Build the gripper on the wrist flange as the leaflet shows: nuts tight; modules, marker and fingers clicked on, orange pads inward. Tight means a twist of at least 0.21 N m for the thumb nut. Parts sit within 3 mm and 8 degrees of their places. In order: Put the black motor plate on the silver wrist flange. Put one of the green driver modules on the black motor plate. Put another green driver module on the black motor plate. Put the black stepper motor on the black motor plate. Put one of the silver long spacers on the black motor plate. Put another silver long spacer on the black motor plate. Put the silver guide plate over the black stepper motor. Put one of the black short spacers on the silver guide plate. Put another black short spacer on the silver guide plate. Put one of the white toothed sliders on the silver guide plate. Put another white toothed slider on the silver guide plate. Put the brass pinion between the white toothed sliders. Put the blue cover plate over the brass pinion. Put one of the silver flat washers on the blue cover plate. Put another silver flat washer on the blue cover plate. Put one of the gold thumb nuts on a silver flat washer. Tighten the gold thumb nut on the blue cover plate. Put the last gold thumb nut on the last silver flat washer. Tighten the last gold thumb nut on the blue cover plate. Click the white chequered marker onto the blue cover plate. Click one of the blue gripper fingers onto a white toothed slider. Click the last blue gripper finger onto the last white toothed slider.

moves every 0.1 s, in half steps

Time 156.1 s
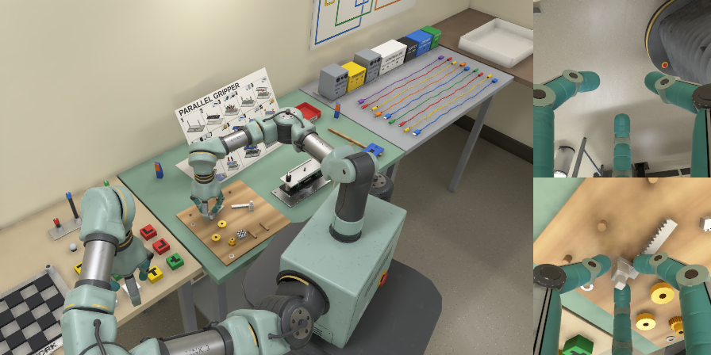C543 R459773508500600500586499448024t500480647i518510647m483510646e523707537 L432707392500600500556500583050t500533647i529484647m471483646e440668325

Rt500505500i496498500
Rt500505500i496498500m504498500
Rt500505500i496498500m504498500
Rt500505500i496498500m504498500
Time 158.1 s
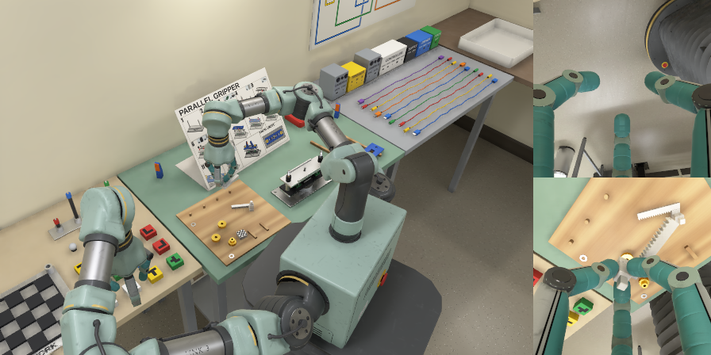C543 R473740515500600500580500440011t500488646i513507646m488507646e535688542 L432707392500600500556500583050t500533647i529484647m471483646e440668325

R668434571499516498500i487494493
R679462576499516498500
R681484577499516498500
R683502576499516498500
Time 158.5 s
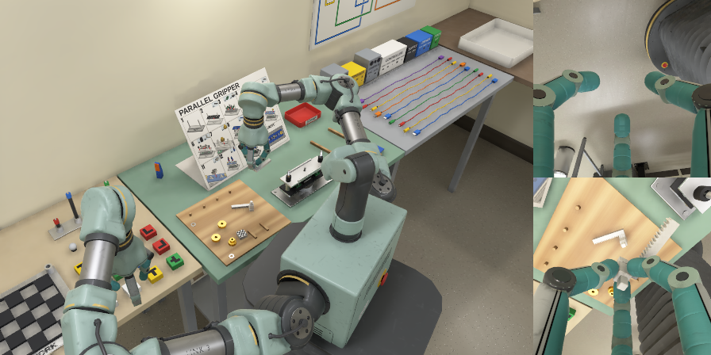C543 R499734526500600500575500434011t500488646i512507646m488507646e561685548 L432707392500600500556500583050t500533647i529484647m471483646e440668325

R681516575499516498500
R671536572499516498500
R656552565499514498500
R626568552499512498500
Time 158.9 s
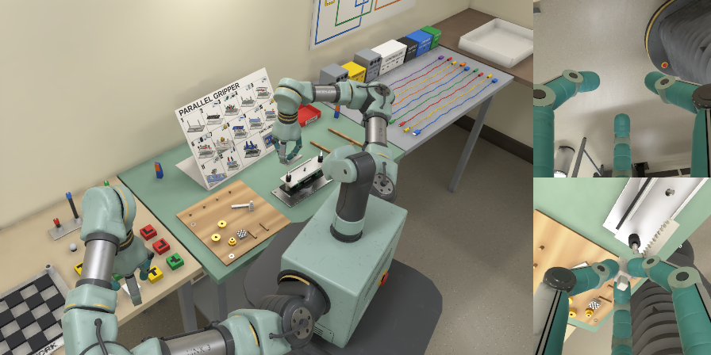C543 R521738536500600499570500429011t500488646i512507646m488507646e589691548 L432707392500600500556500583050t500533647i529484647m471483646e440668325

R593576537499510498500
R558574522500508500500
R534564512500506500500
R516542503
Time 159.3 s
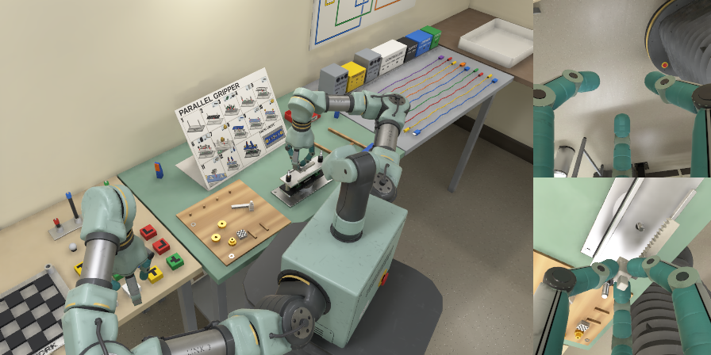C543 R533750542500600499566499425011t500488646i512507646m488507646e602698546 L432707393500600500556500583050t500533647i529484647m471483646e440668326

R508522499
R504508499
hold
hold
hold
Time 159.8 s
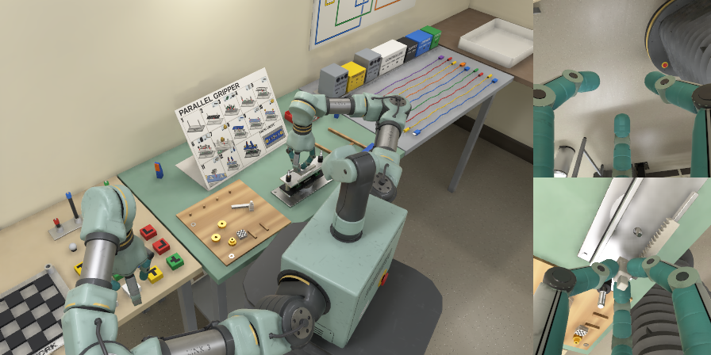C543 R533752542500600499566499425011t500488646i512507646m488507646e604699545 L432707392500600500556500583050t500533647i529484647m471483646e440668326

Rm514495493
hold
hold
R499498496
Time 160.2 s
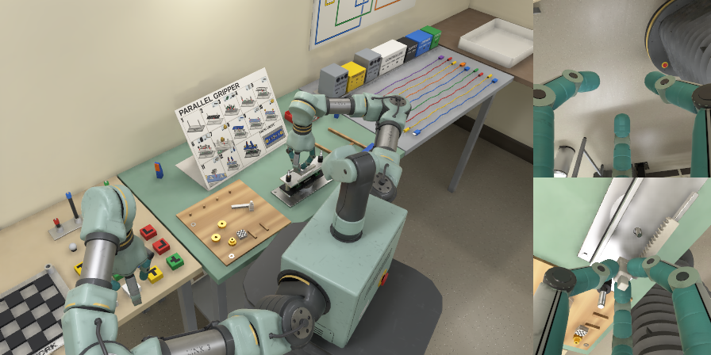C543 R533752542500600499566499425011t500488646i513507646m488508646e604699545 L432707392500600500556500583050t500533647i529484647m471483646e440668326

hold
Ri486494493
hold
hold
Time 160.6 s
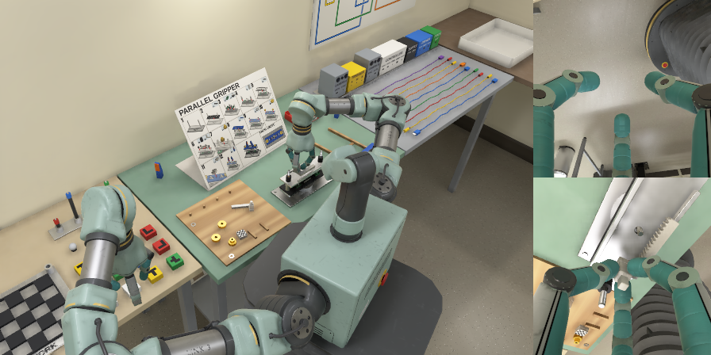C543 R533752542500600499566499425011t500488646i513507646m488508646e603699546 L432707392500600500556500583050t500533647i529484647m471483646e440668326

R502498499502502499500
R500500500501504497500
R496504501501506496500
R496508499
R497512499499504498500
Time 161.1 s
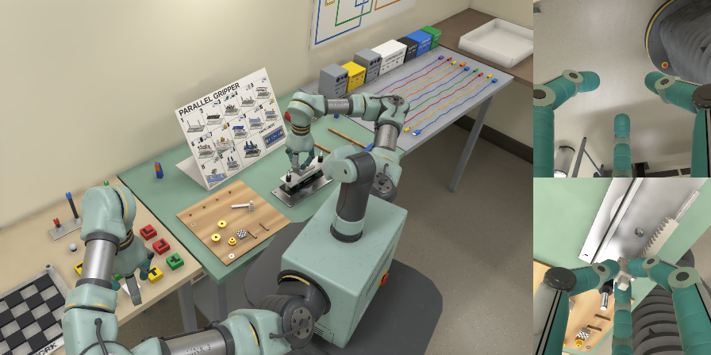C543 R533753542501600499564498424011t500488646i513507646m488508646e602699546 L432707392500600500556500583050t500533647i529484647m471483646e440668326

R499514498
R501514497
R501512497
hold
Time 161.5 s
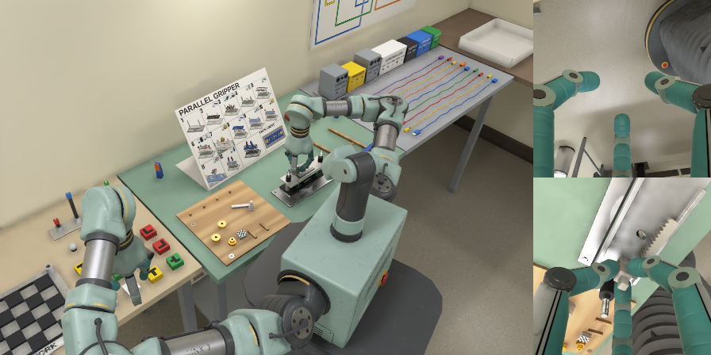C543 R532756542502600499564498423011t500488646i513507646m488508646e602700546 L432707392500600500556500583050t500533647i529484647m471483646e440668326

Rt500508496i485495492
hold
hold
R503498497
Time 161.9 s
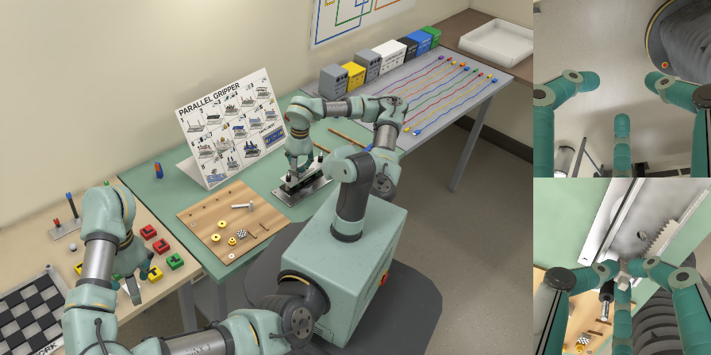C543 R532756542502600499564498423011t500488646i512508646m488508646e602700546 L432707392500600500556500583050t500533647i529484647m471483646e440668326

R505498496
hold
hold
hold
hold
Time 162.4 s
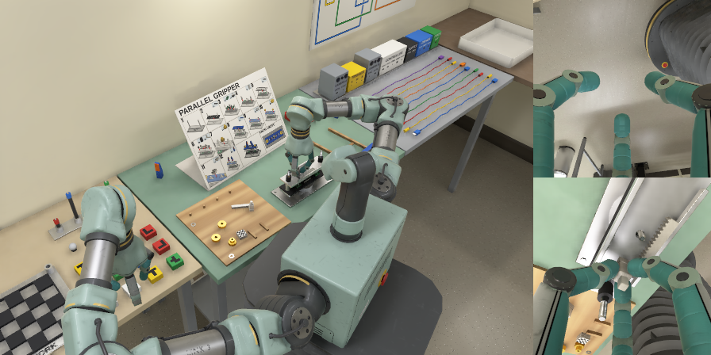C543 R533756542502600499564498423013t500487646i513508646m487508646e602700546 L432707392500600500556500583050t500533647i529484647m471483646e440668326

hold
Rt500505498i491497496m509496496
Rt500501499i498499499m502499499
Rt500499500i501501500m499501500
R501498497t500497500i502501500m498501500
Rt500497500i503502500m497502500
Rt500493500i505503500m495503500
Rm495503500
Rt500495500m497501500
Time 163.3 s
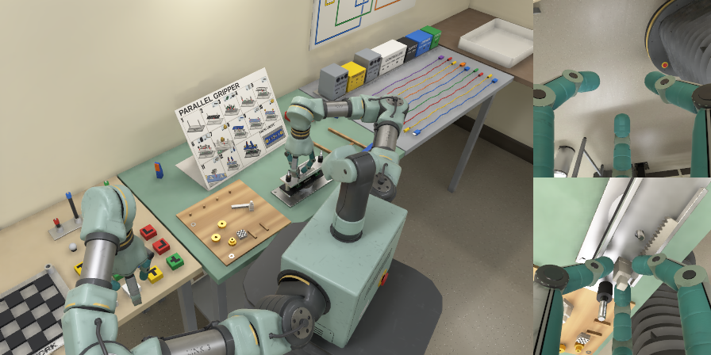C543 R533756541502600499564498423024t500481646i518510646m482511646e602700546 L432707392500600500556500583050t500533647i529484647m471483646e440668326

hold
hold
R501490497
R501472497
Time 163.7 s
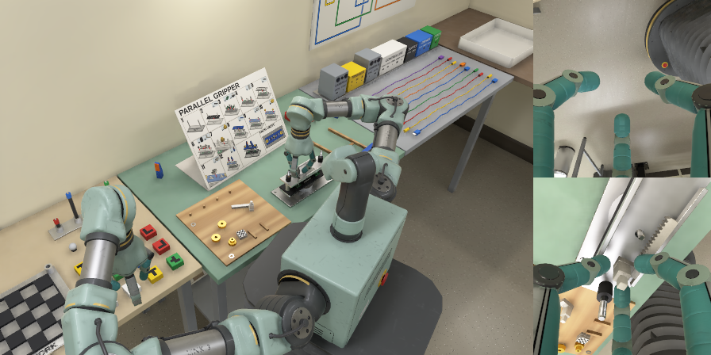C543 R533756541502600499564498423028t500479646i519511646m481511646e602700546 L432707392500600500556500583050t500533647i529484647m471483646e440668326

R496450495500504500500
R485424488502512499500
R464410476502522499500
R432408456503530501500
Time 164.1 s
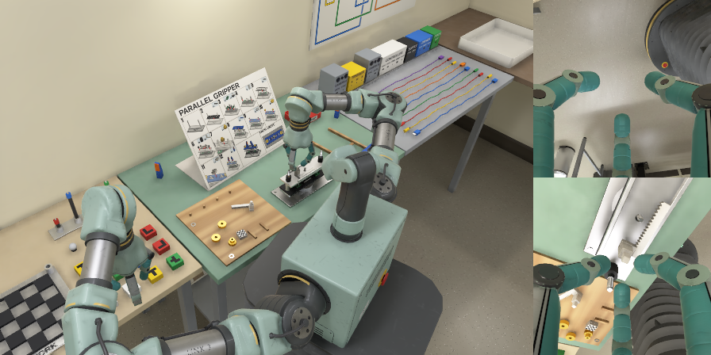C543 R530746540502600499559499419028t500479646i519511646m481511646e600697547 L432707392500600500556500583050t500533647i529484647m471483646e440668326

R401424435500534500500e381448522
R374448419500538500500e353450521
R364480412500540500500
R363516410501540502500
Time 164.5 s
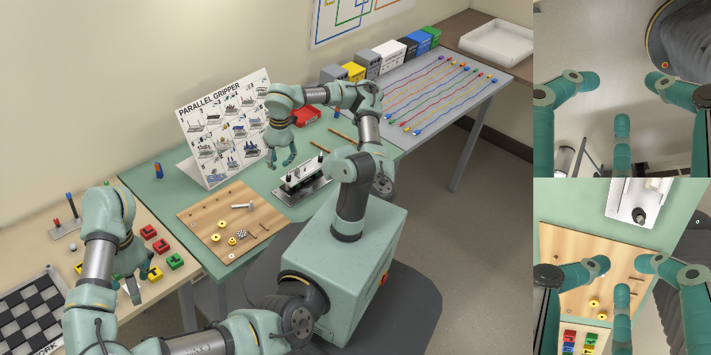C543 R512739529502600500542499409028t500479646i519511646m481511646e581690550 L432707392500600500556500583050t500533647i529484647m471483646e440668326

R376550416501540502500
R398580432501536502500
R425598450501534502500
R455602467501530502500
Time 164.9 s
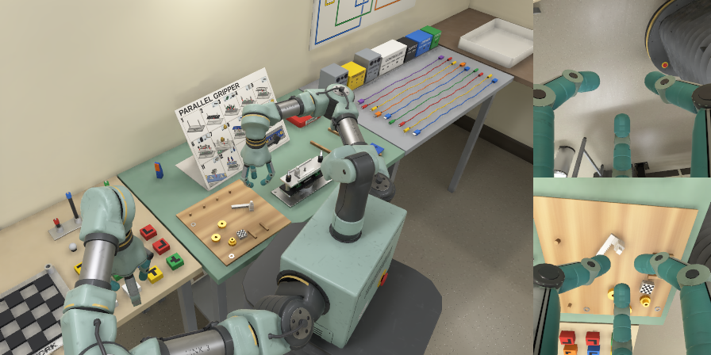C543 R497750518502600500524500403028t500479646i519511646m481511646e560694550 L432707392500600500556500583050t500533647i529484647m471483646e440668326

R476594479499524503500
R490576489499518503500
R496556495501512502500
R499534498
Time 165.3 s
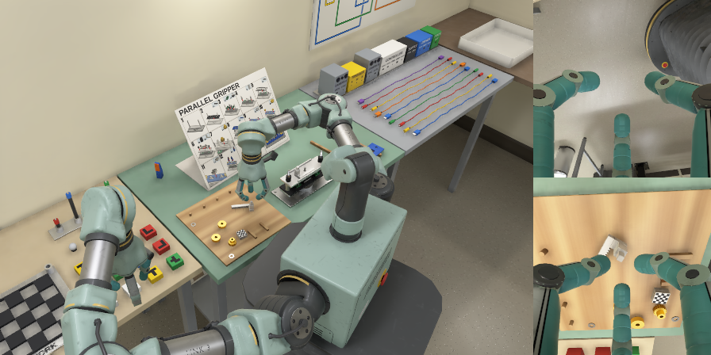C543 R494762517501600500515500401028t500479646i519511646m481511646e556702550 L432707392500600500556500583050t500533647i529484647m471483646e440668325

hold
hold
hold
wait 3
R502512499
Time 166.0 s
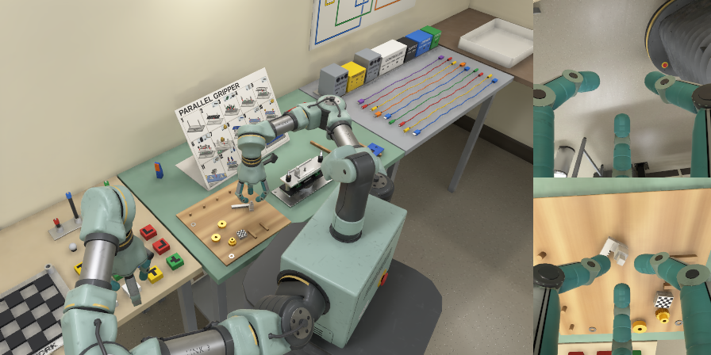C543 R494763517501600500514500401028t500479646i519511646m481511646e556704550 L432707392500600500556500583050t500533647i529484647m471483646e440668325

R502526499499500503500
R502540499
R504548499
R504544499
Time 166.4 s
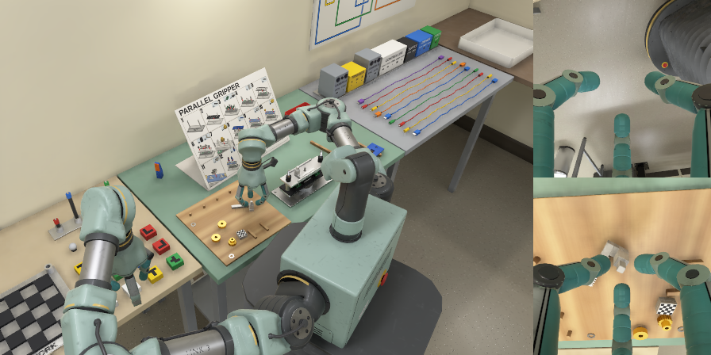C543 R494768517500600500514500401028t500479646i519511646m481511646e556707550 L432707392500600500556500583050t500533647i529484647m471483646e440668325

R504536499
R502522499
hold
hold
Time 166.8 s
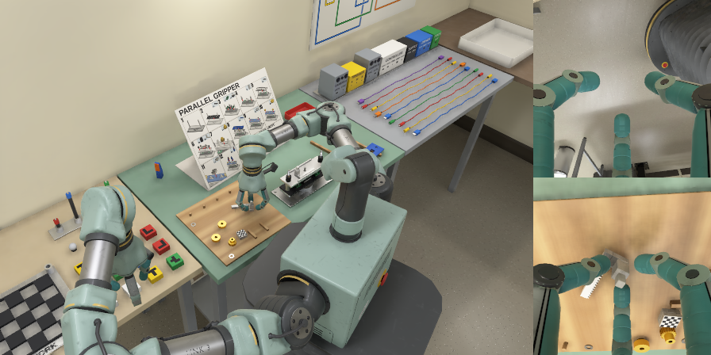C543 R495773517500600500514500401028t500479646i519511646m481511646e557710550 L432707392500600500556500583050t500533647i529484647m471483646e440668325

hold
hold
Rt500503500i497498500m503498500
Rt500504500i496498500m504498500
Ri496498500
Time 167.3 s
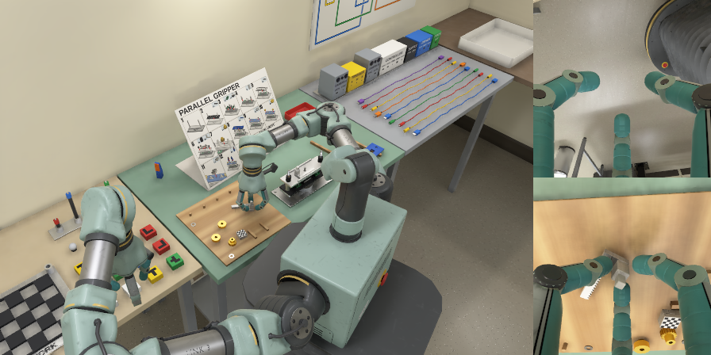C543 R494773517500600500514500401022t500481646i517510647m484509646e557710550 L432707392500600500556500583050t500533647i529484647m471483646e440668325

Rt500504500i496498500m504498500
Rt500504500i496498500m504498500
Ri496498500m504498500
Rt500504500i496497500m504498500
Rt500501499i497498498m503498498
